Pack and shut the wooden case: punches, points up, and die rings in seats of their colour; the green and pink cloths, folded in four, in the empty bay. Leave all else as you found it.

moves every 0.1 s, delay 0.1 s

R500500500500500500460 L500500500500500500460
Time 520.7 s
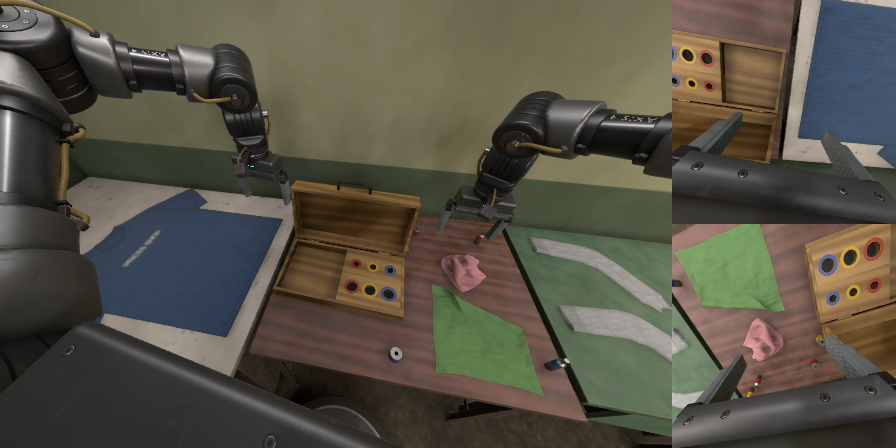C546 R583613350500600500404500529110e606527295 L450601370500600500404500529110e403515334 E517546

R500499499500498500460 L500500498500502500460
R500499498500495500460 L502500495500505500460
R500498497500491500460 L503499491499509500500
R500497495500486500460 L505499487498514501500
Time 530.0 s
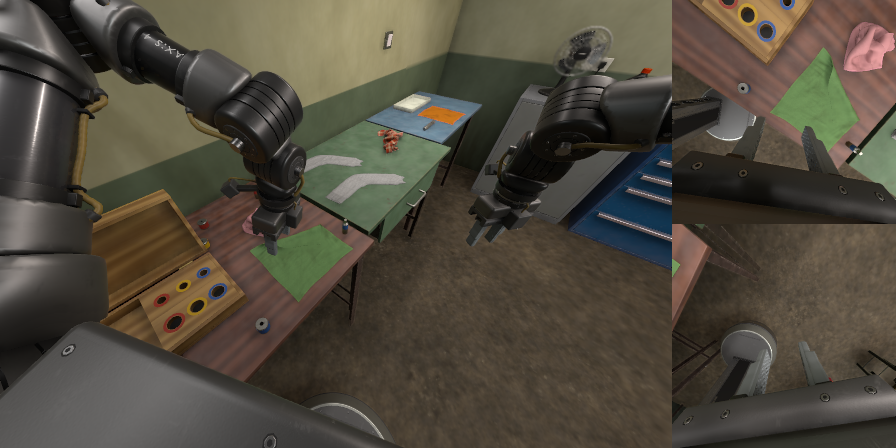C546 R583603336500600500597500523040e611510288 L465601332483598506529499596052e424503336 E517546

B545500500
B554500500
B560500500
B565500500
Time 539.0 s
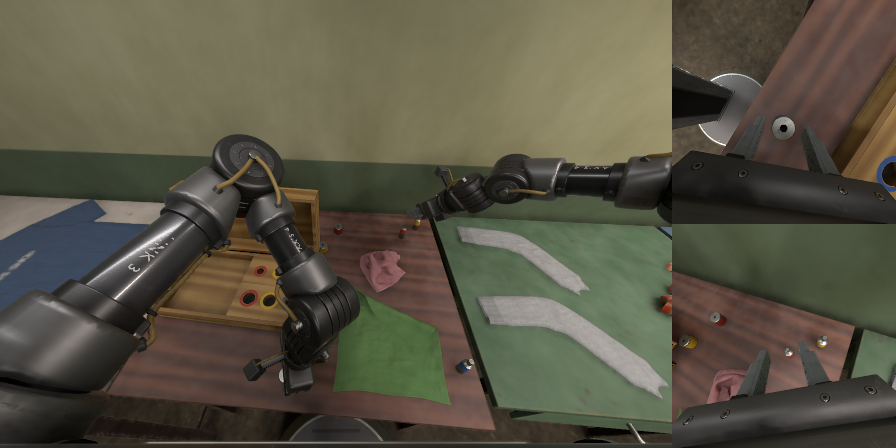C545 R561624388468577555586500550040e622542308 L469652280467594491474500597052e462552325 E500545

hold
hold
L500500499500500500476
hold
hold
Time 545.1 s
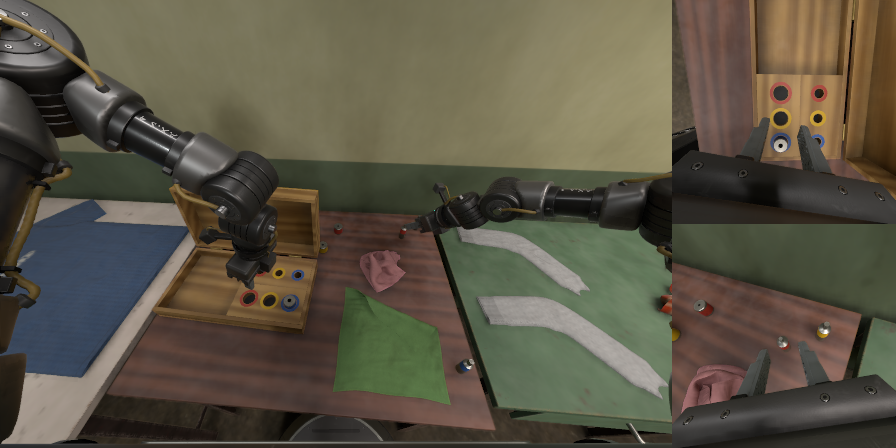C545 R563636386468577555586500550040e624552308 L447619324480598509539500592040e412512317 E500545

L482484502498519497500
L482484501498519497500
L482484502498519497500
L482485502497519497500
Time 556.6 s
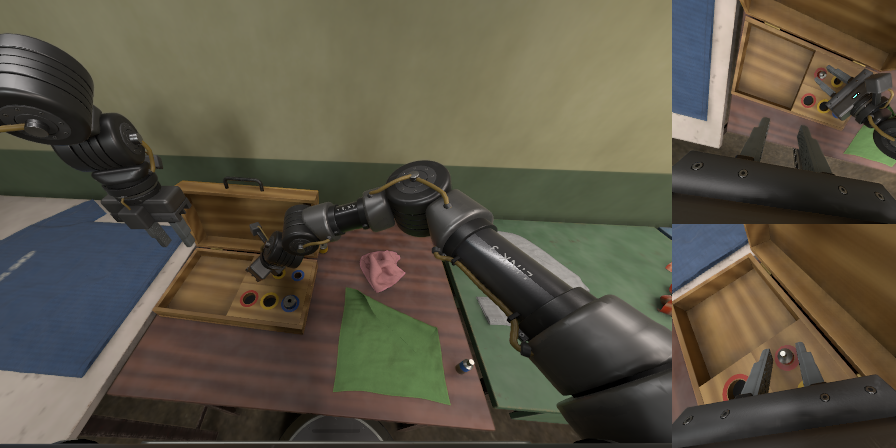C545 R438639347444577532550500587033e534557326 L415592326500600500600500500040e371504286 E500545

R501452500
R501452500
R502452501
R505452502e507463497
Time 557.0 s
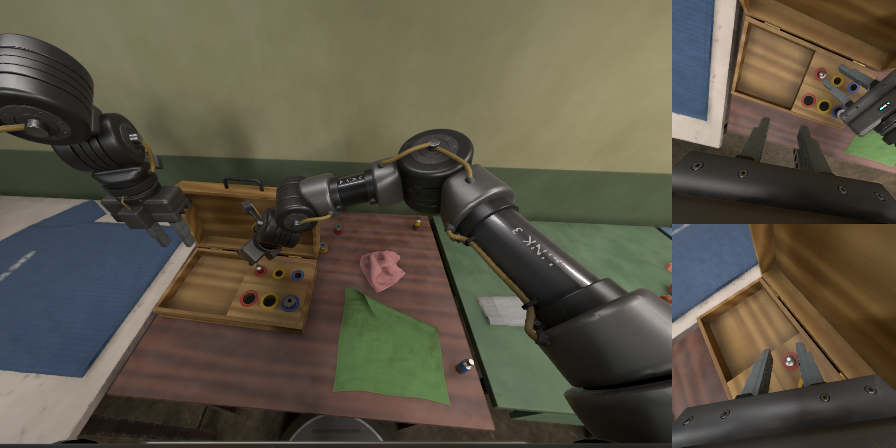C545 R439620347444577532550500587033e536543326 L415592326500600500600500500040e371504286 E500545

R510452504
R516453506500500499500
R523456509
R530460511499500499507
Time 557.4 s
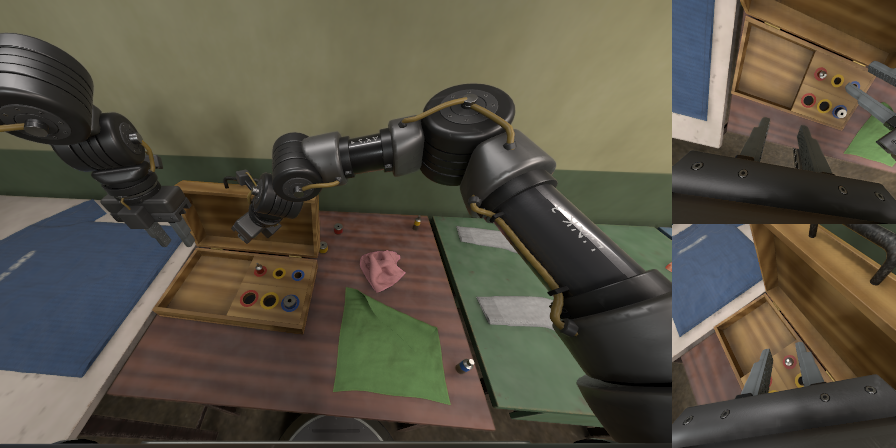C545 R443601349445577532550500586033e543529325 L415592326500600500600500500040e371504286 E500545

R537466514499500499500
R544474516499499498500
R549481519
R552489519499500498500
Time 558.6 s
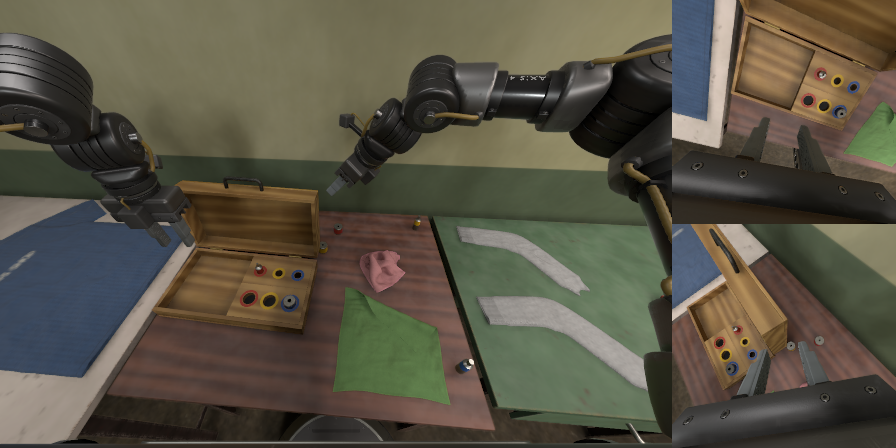C545 R505586372450582529550500587040e592522320 L415591326500600500600500500040e371504286 E500545

R556500521499500498500e529499488
R556500520499500498500
R555500520499500498500
R555500521499500498500
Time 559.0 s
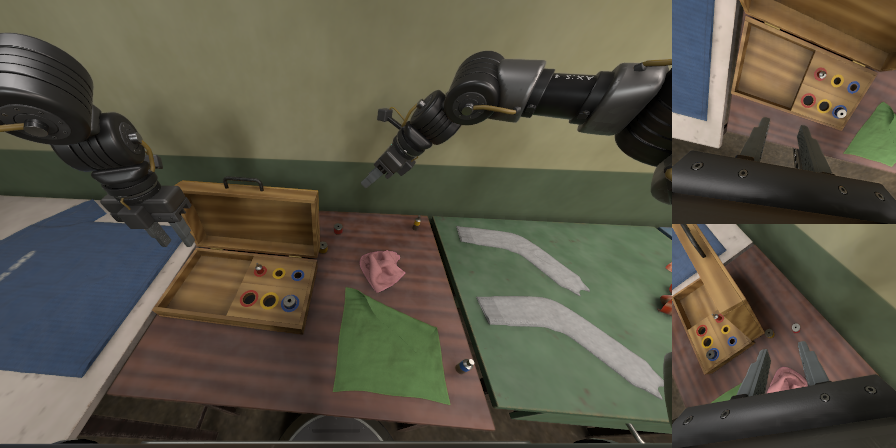C545 R524586380451583528550500587040e603523315 L415592326500600500600500500040e371504286 E500545

R555500521499500498500
R555501521499501498500
R554503520499501498500
R552508519499500498500
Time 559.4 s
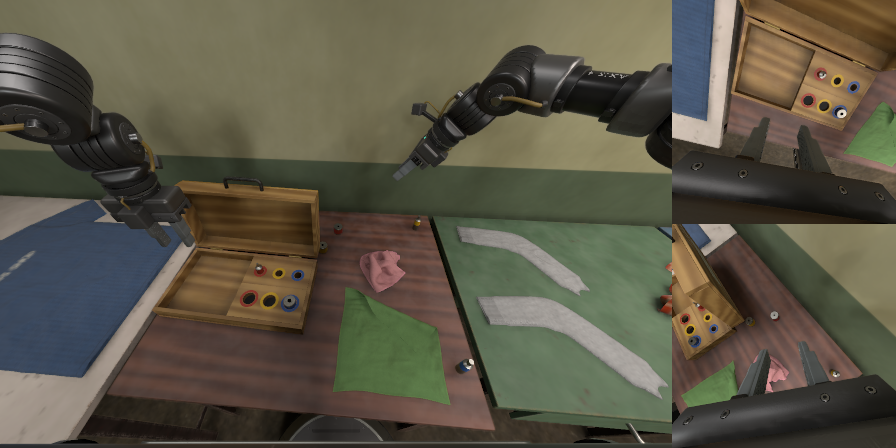C545 R546587388454585527550500587040e608523313 L415592326500600500600500500040e371504286 E500545

R550513518499500498500
R546520517
R541527516
R535533514500500498500
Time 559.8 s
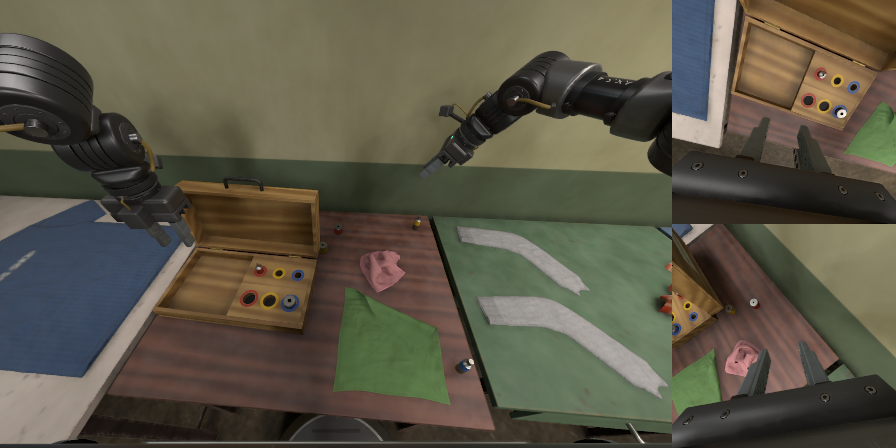C545 R566593395455586525550500587040e609528314 L415592326500600500600500500040e371504286 E500545

R528539511
R521542508
R514544505
R509543503
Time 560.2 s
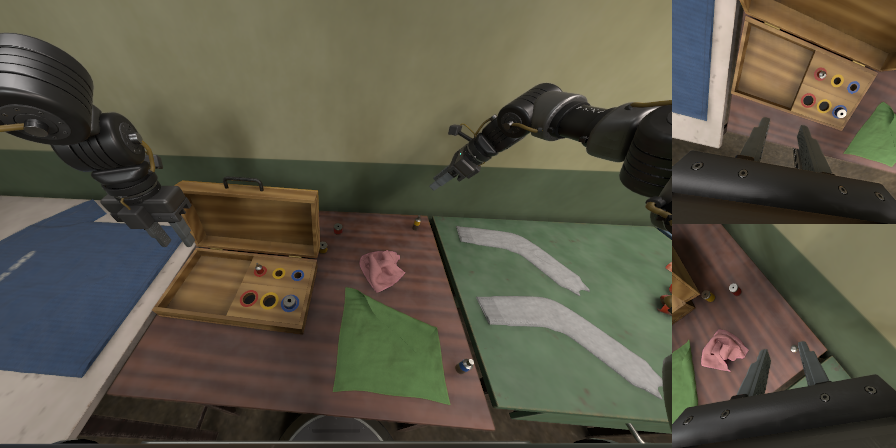C545 R577610400456586525550500587040e608538317 L415592326500600500600500500040e371504286 E500545

R505544501
R503543501
R501542500
R500538500
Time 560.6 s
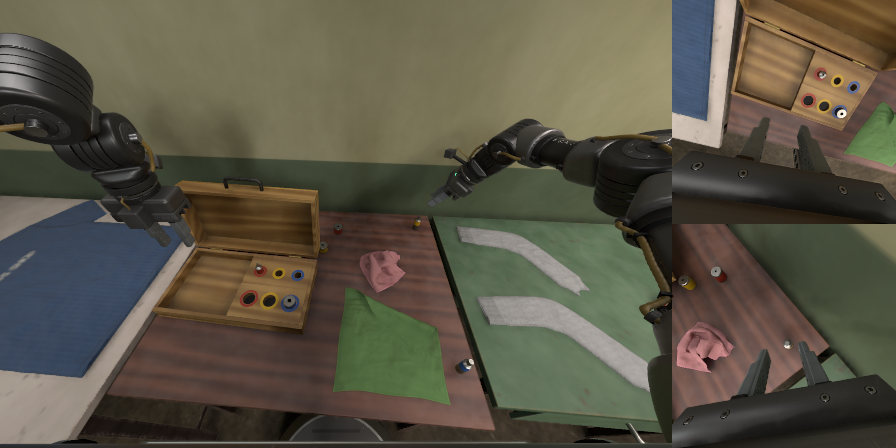C545 R578626400456586525550500587040e607549319 L415592326500600500600500500040e371504286 E500545

R499530500
R500518500
R500508499
hold
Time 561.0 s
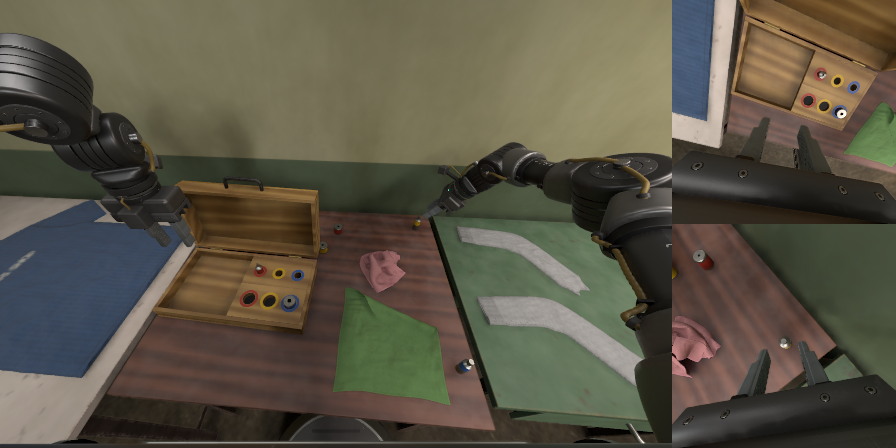C545 R578637400456586525550500587040e606555320 L415592326500600500600500500040e371504286 E500545

hold
hold
R500500501499500500500
R500499501
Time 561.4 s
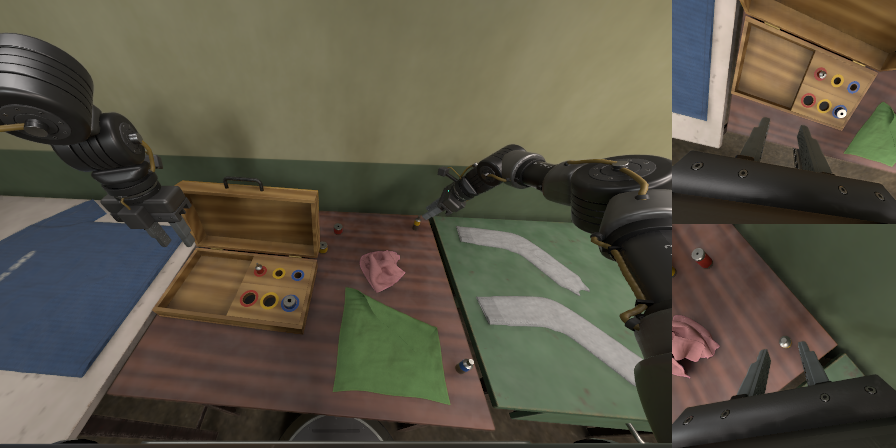C545 R578637400456586525550500587040e606555320 L415592326500600500600500500040e371504286 E500545

hold
hold
R496504502
R492509504
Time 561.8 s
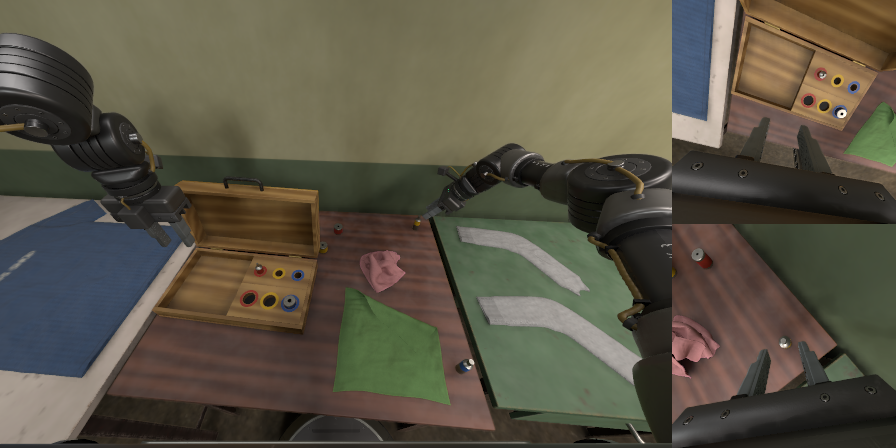C545 R578637401456587525550500587040e605555321 L415592326500600500600500500040e371504286 E500545

R488515506
R489519507
R492520505
R497520502
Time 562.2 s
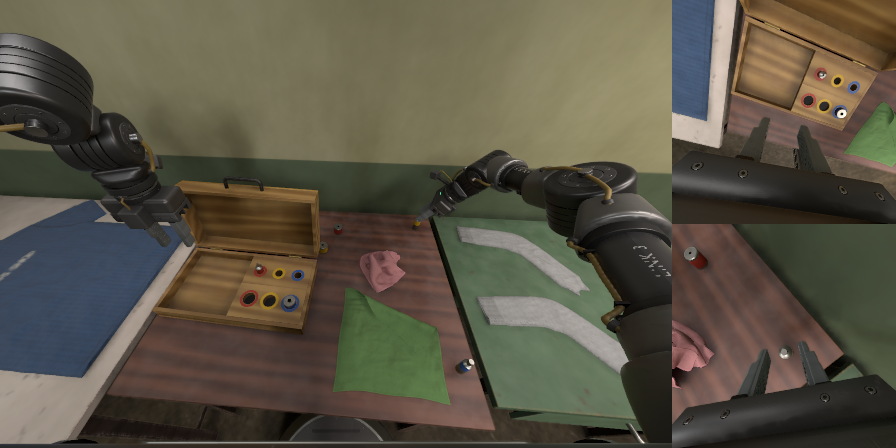C545 R574644403457587524550501587040e599561323 L415592326500600500600500500040e371504286 E500545

R499517500
R500514499
R500508500
hold
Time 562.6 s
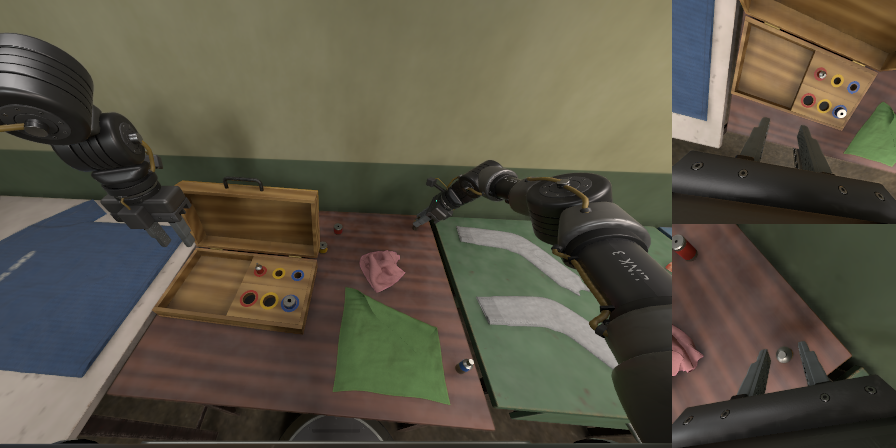C545 R573650403456587524550501587040e597565323 L415592326500600500600500500040e371504286 E500545

hold
R500499500500500500475
hold
hold
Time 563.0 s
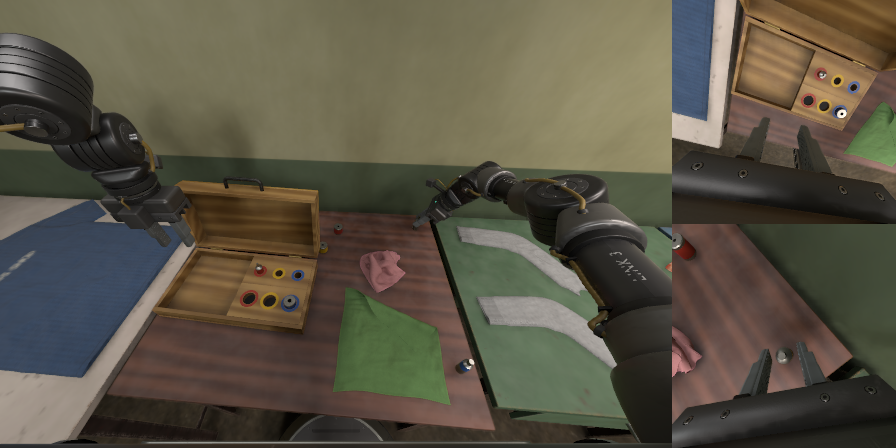C545 R573649403456587524550501587022e597566323 L415592326500600500600500500040e371504286 E500545

hold
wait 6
R500490500
R500479500
R500464500
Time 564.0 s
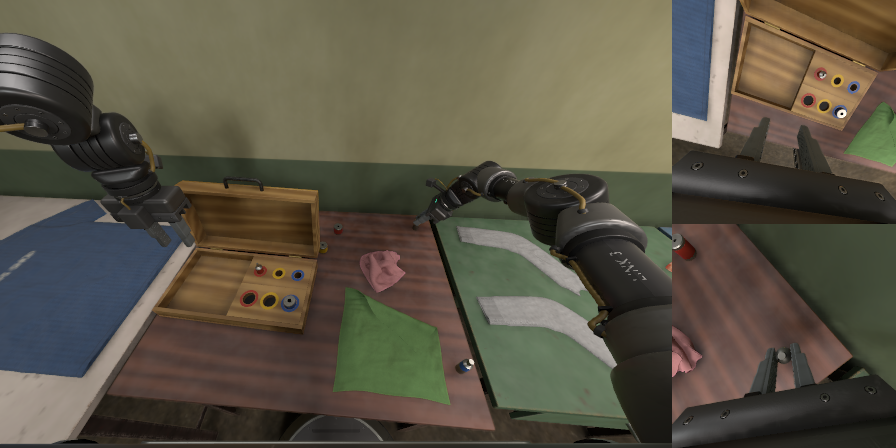C545 R573647403456587525550500587020e598562323 L415592326500600500600500500040e371504286 E500545

R500457498
R500451499
R499450499
R497449498500500500500
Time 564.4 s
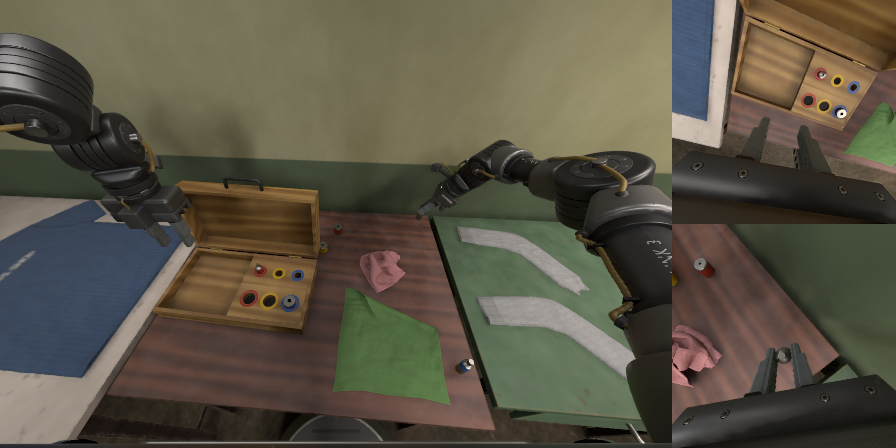C545 R573630403457587525550500587020e602549322 L415592326500600500600500500040e371504286 E500545

R493450496
R488450492
R483452488
R475457483
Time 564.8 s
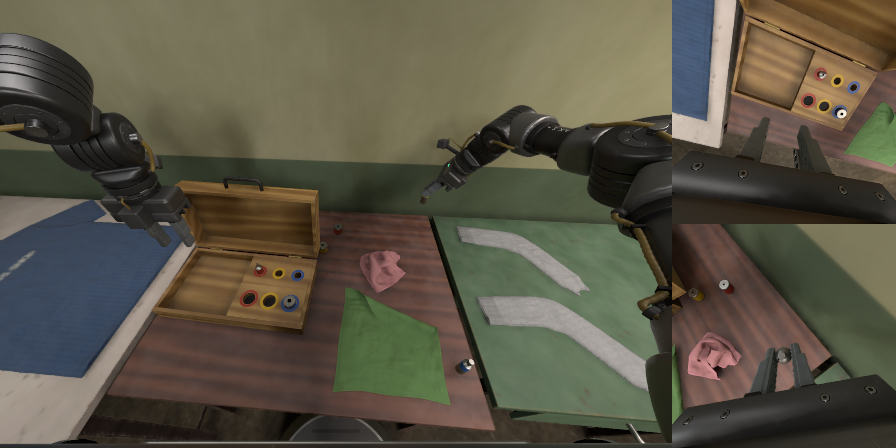C545 R569608400457587525550500587020e605536318 L415592326500600500600500500040e371504286 E500545

R467462478
R461472473
R456479470
R453488468
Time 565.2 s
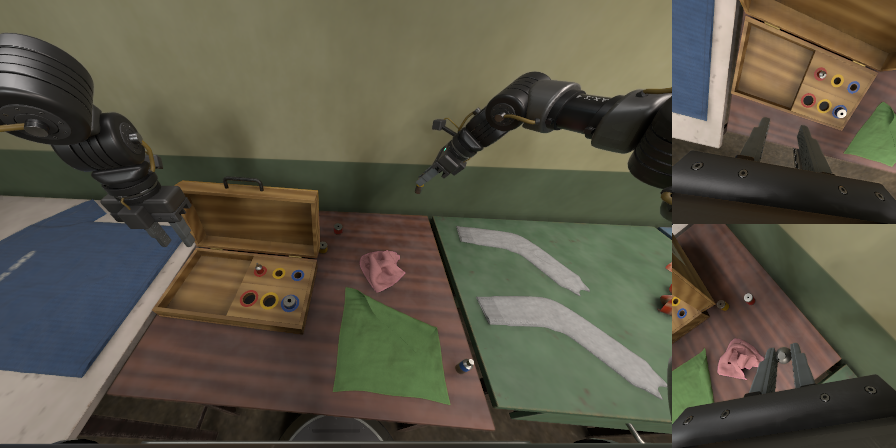C545 R557597392457587525550500587020e609528314 L415592326500600500600500500040e371504286 E500545

R451493467e499490497
R450498466
R450499466
R449499467
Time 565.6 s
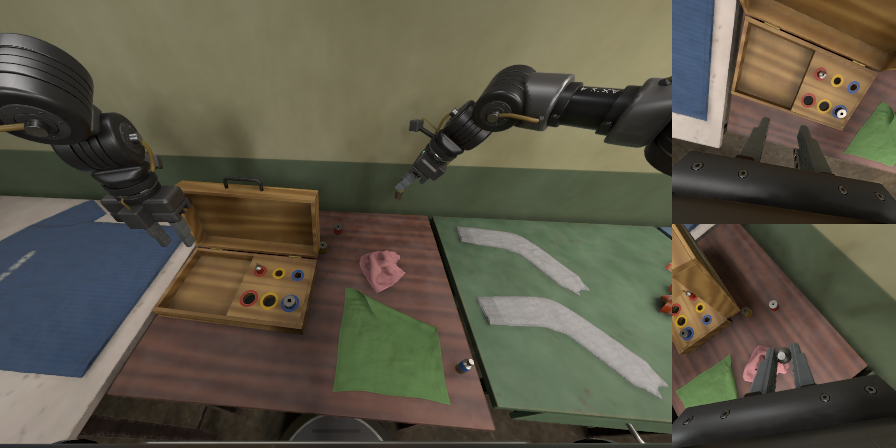C545 R537595379457587525550500587020e607525314 L415592326500600500600500500040e371504286 E500545

R448499468
R448500471
R446500472
R445500474
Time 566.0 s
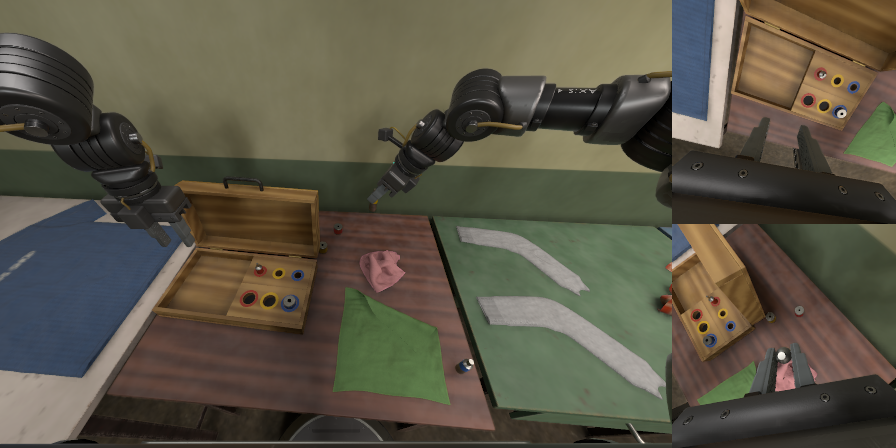C545 R517595366457587525550500587020e598523318 L415592326500600500600500500040e371504286 E500545

R444499476e457492512
R443499479e452492511
R443499481e450493509
R442500483
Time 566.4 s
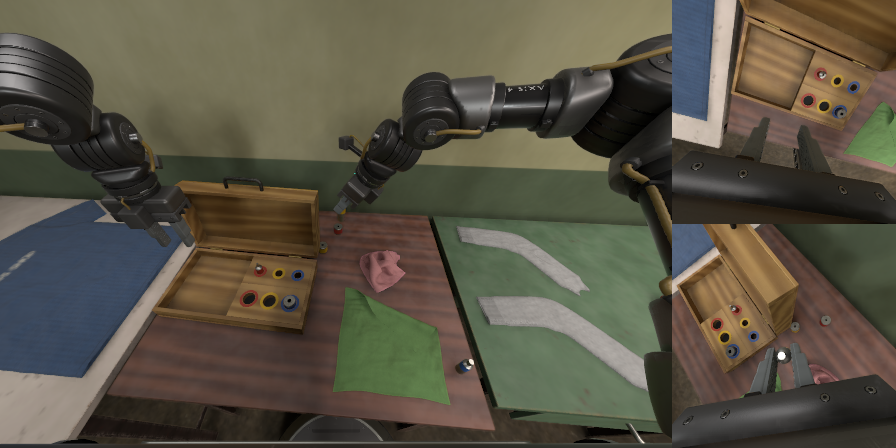C545 R494595357457587525550500587020e579521323 L415592326500600500600500500040e371504286 E500545

R443501485
R444506485
R447512485
R453521487
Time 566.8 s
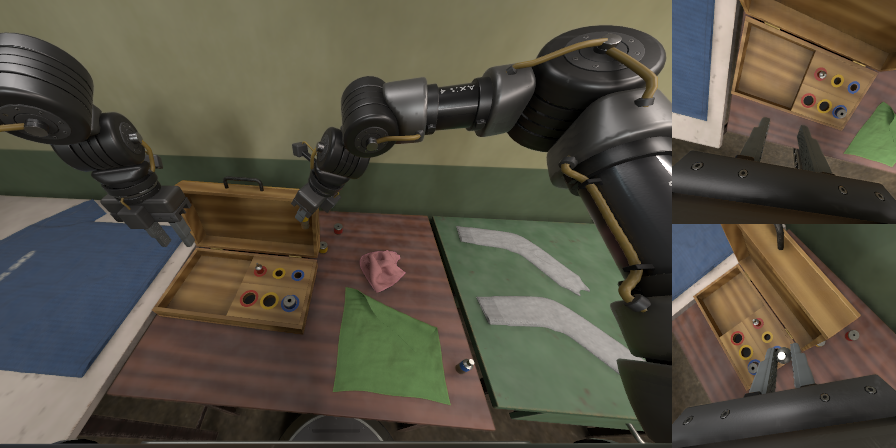C545 R471596351457587524550500587020e558522324 L415591326500600500600500500040e371504286 E500545

R460529489
R470537492
R478542494
R487544496e481528503 L501500500
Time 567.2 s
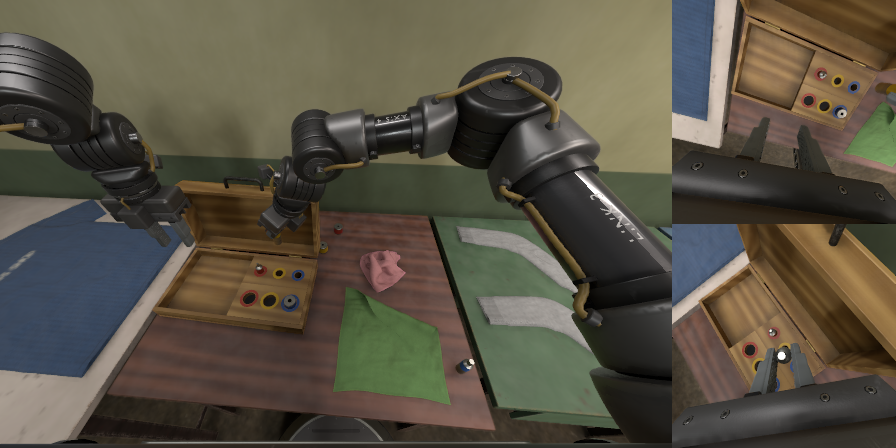C545 R456609347457587525550500587020e544532326 L415592326500600500600500500040e371504286 E500545

R493544497
R497544498
R499542499
R501535500
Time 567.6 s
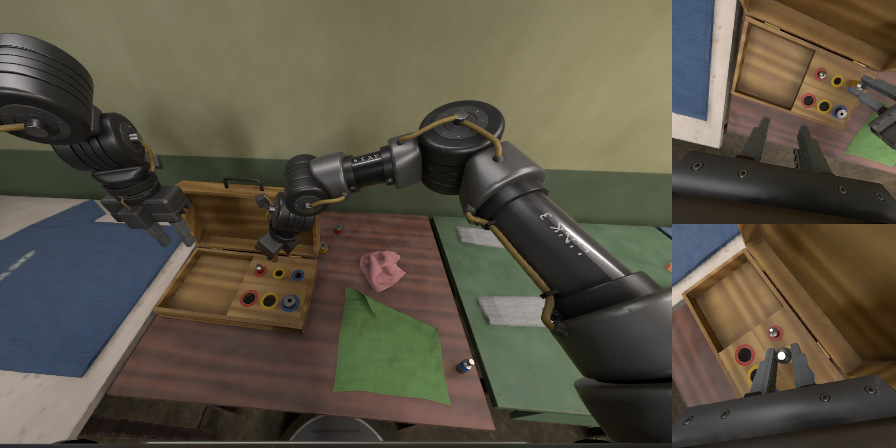C545 R453627346457587525550500587020e540544327 L415592326500600500600500500040e371504286 E500545

R501525500
R501513500
hold
hold
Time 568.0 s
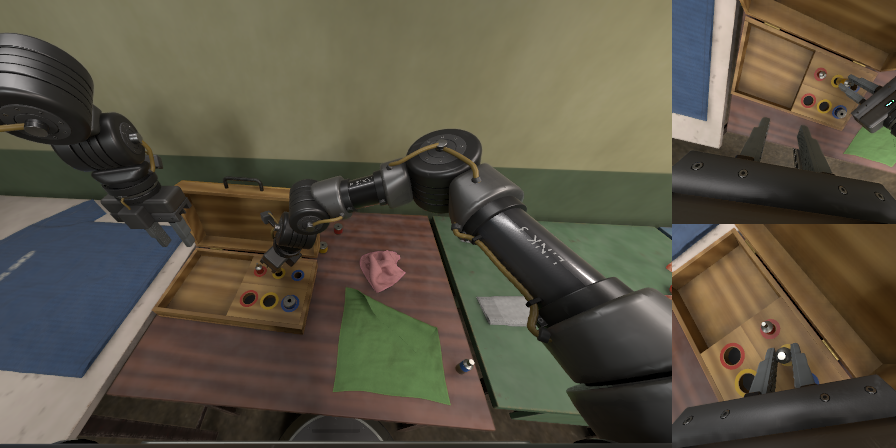C545 R453636346456587525550500587020e539549327 L415592326500600500600500500040e371504286 E500545

hold
hold
R500504500
R500508499
R500509499
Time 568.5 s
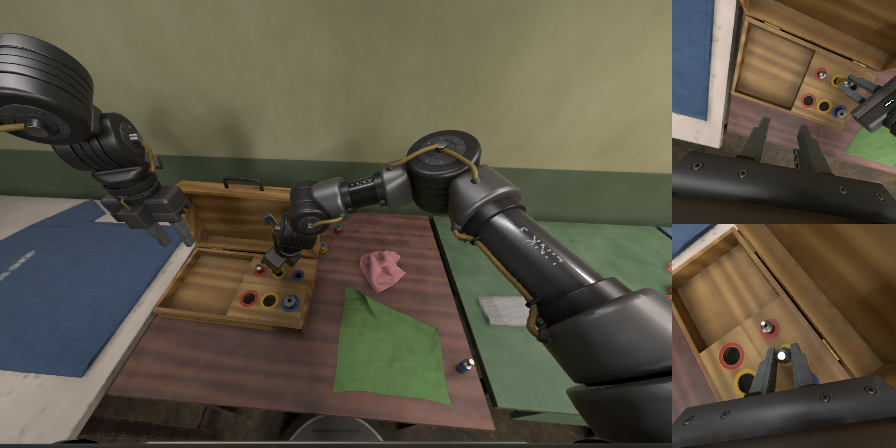C545 R453637346457587525550500587020e539551327 L415592326500600500600500500040e371504286 E500545

R501508500
R501511500
R500514499
R500515499
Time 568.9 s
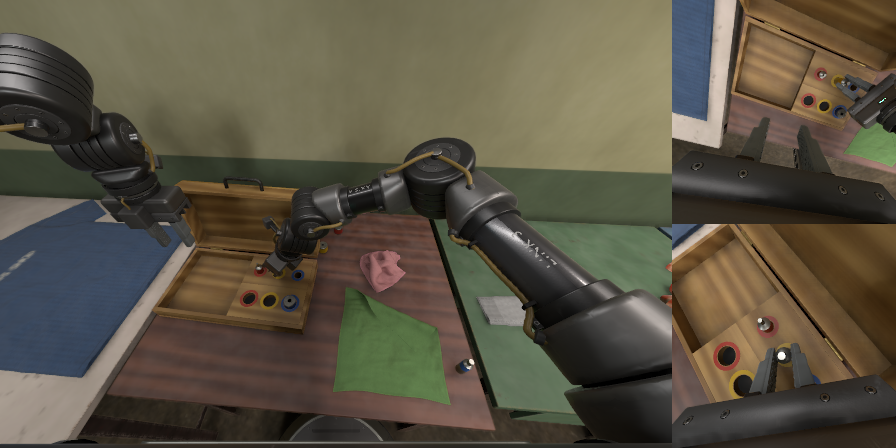C545 R453641346457587525550500587020e539554327 L415592326500600500600500500040e371504286 E500545

R500514500
R500509500
hold
hold
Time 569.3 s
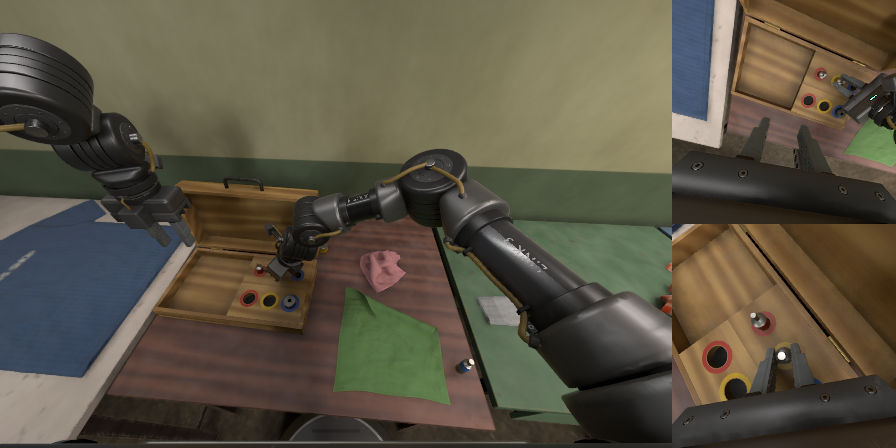C545 R453646346456586525550500587020e538557327 L415592326500600500600500500040e371504286 E500545

R501501499500500499513
hold
hold
R500500500
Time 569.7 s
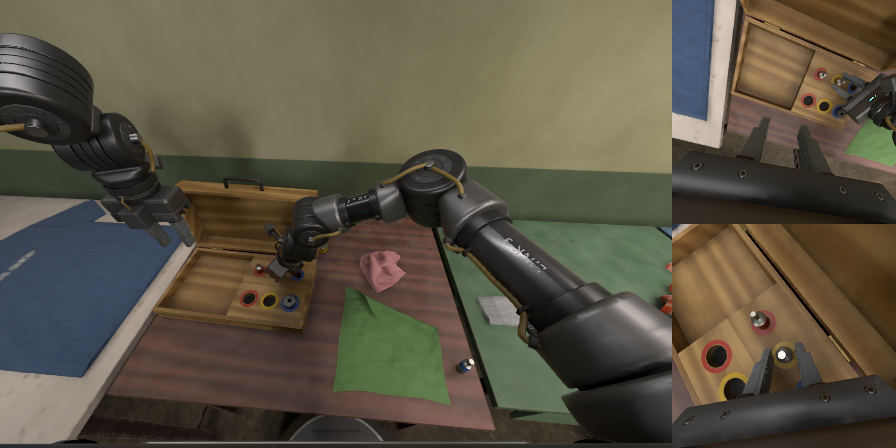C545 R453646346457587525550500587033e538557327 L415592326500600500600500500040e371504286 E500545

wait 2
R500495500
R500486500
R507476500500500501519
R519469501
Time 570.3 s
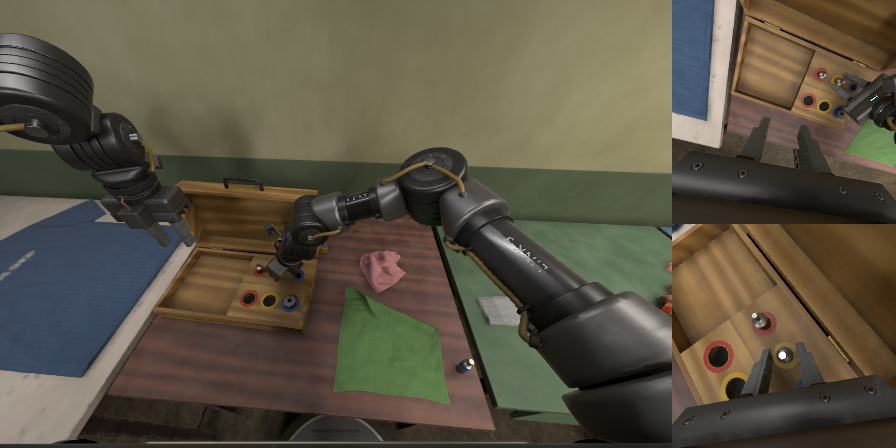C545 R453643345457587525550500587033e540553327 L415592326500600500600500500040e371504286 E500545

R536476501501500502500
R549489502501500502500e551488507
R558503502501500502500e560498505
R560507503501500503500e562502502
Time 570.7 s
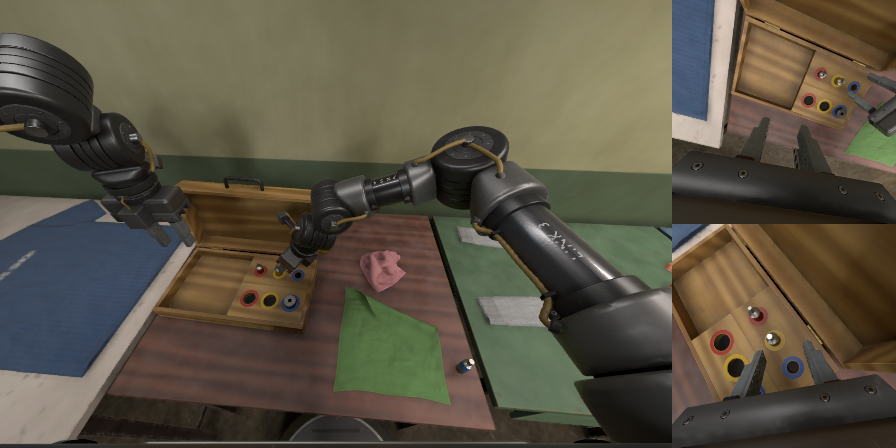C545 R468635346455585526550500587052e558548330 L415592326500600500600500500040e371504286 E500545

R559509505501500503500e563505498
R557508511502500503500
R553509521502500503500
R547509533502500503500
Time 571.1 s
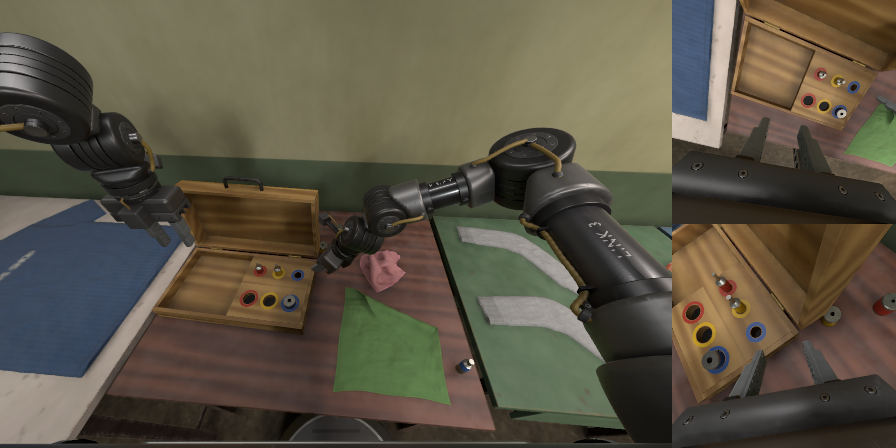C545 R491638349451583528550500587052e583551328 L415591326500600500600500500040e371504286 E500545

R537509543502500503500
R526509551502500503500
R517508556501500503500e502511499
R511507559501500503500e489509503
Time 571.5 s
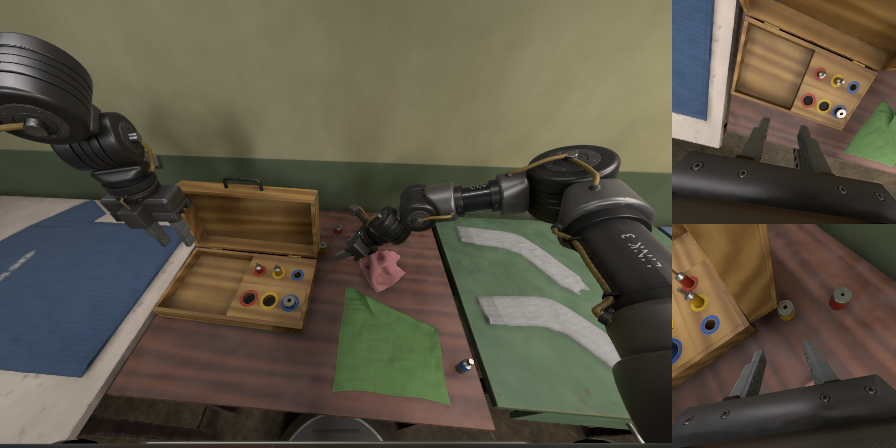C545 R505642367448580530550500587052e591556326 L415591326500600500600500500040e371504286 E500545

R506507558502500503500
R500507554502500502500
R493506544502500502500
R487502531
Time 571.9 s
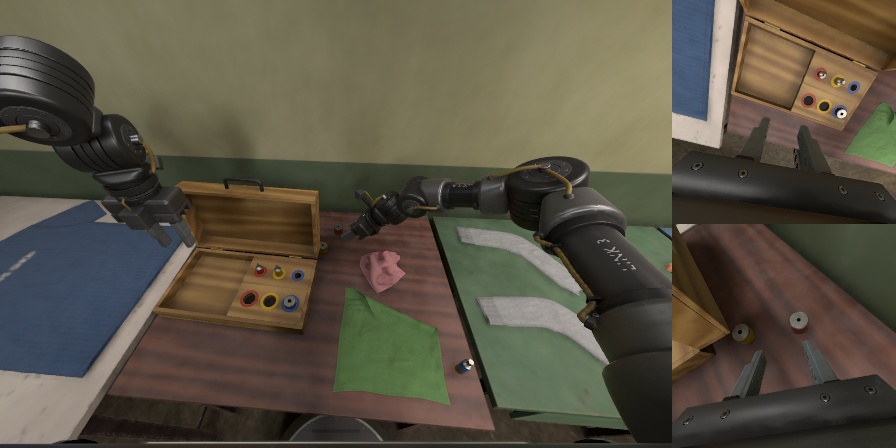C545 R507645390445578531549500587052e582562328 L415592326500600500600500500040e371504286 E500545

R488501517
hold
R498500501
hold
